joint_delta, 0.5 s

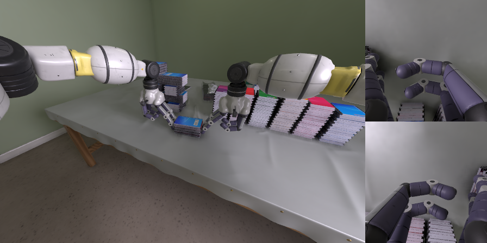R joints 114 25 -104 82 108 -91 -26, 782 -193 29, -1 -5 -100, 17 98 -5, 82, tips 29 40 152, 29 148 218, -29 148 218, -29 34 156. L joints 122 21 -125 69 -58 81 116, 866 279 22, 1 5 -100, 17 98 5, 81, tips 29 -40 152, 29 -147 219, -29 -147 219, -29 -34 156. Torso joints 351. Camera 182 10 473, 84 9 -53, 11 -99 0

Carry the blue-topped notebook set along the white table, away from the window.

R496507505504501508499508t500500500i500508494m500508494r500500500 L496507508501508495498506t500500500i500494496m500495496r500500501
